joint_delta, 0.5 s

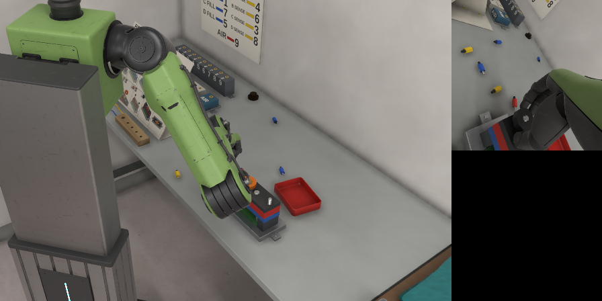R joints -36 37 131 -59 35, 310 -300 120, 3 -15 -99, 99 -10 5, 35, tips 14 21 124, 24 71 125, 7 71 125, -10 40 66. Torso joints 835. Base. Camera -887 -542 1085, 78 16 -60, 22 -98 2

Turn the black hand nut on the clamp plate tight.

R502501496503503469t503527492i498486496m499486495r500500498 B500500500
